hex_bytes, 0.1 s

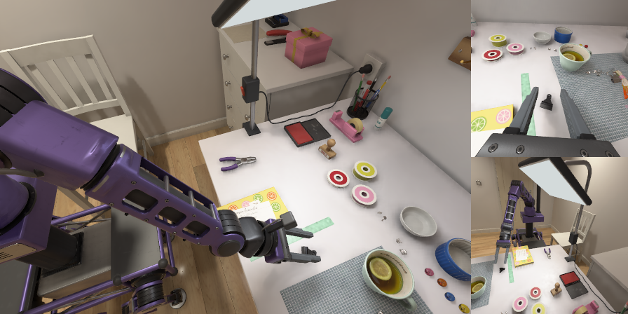R 162 543 152, 81 59 6, 8 -2 -100, 44. Camera 608, -3 78 62, 100 4 0

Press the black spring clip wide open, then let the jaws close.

7FF8037FF8048067FA730
